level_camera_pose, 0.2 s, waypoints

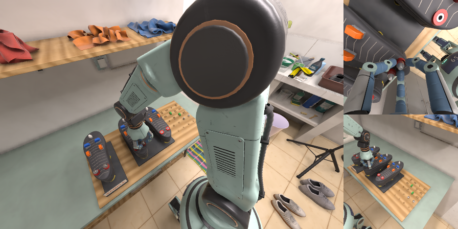R -150 534 288, 0 100 -1, 69 -1 -72, 24, tips 0 -20 146, 18 10 146, -18 10 147. Base. Camera 714, 0 75 67, 100 0 0
R463634322500600499569499428024t500500500i500500500m500500500 B500500500

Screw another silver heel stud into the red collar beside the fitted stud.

R463634322500600499569499428016t500505500i496498500m504497500
